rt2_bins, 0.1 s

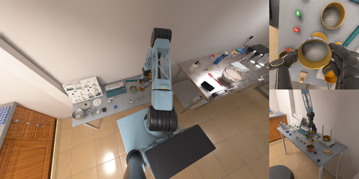R 627 -234 159, 1 0 -100, 99 17 1, 100, tips 0 -61 178, 30 55 179, 0 62 178, -30 54 179. Camera 3 177 1201, 48 -20 -85, -39 -92 0

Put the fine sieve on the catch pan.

0 134 107 131 128 129 129 112 128 128 128 128 128 128 128 128 128 128 128 128
